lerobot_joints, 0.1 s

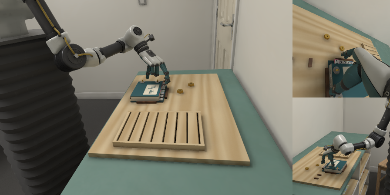R joints 4 17 91 -21 -94 87, 379 -442 65, 0 0 -100, 0 -100 0, 96, tips 15 -12 123, 23 106 124, 6 106 125, -10 40 66, -21 39 59. Torso joints 449. Base. Camera -333 -1018 404, 67 61 -43, 64 -76 -9
{"j1.pos": 4.2, "j2.pos": 16.9, "j3.pos": 90.6, "j4.pos": -20.6, "j5.pos": -94.1, "j6.pos": 87.4, "grip.pos": 100, "thumb_x.pos": 15.2, "thumb_y.pos": -12.0, "thumb_z.pos": 122.9, "index_x.pos": 23.4, "index_y.pos": 106.4, "index_z.pos": 124.1, "middle_x.pos": 6.2, "middle_y.pos": 106.3, "middle_z.pos": 125.4, "ring_x.pos": -9.8, "ring_y.pos": 40.1, "ring_z.pos": 65.9, "little_x.pos": -21.2, "little_y.pos": 39.3, "little_z.pos": 59.2, "t1.pos": 448.6, "forward.pos": 0.0, "left.pos": 0.0, "turn_left.pos": 0.0}

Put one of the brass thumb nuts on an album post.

{"j1.pos": 3.7, "j2.pos": 17.4, "j3.pos": 91.5, "j4.pos": -20.0, "j5.pos": -93.7, "j6.pos": 86.2, "grip.pos": 86, "thumb_x.pos": 15.2, "thumb_y.pos": 5.0, "thumb_z.pos": 123.9, "index_x.pos": 23.4, "index_y.pos": 94.4, "index_z.pos": 125.1, "middle_x.pos": 6.2, "middle_y.pos": 94.3, "middle_z.pos": 125.4, "ring_x.pos": -9.9, "ring_y.pos": 40.0, "ring_z.pos": 65.8, "little_x.pos": -21.6, "little_y.pos": 39.4, "little_z.pos": 58.4, "t1.pos": 448.6, "forward.pos": -0.2, "left.pos": -0.1, "turn_left.pos": 0.0}
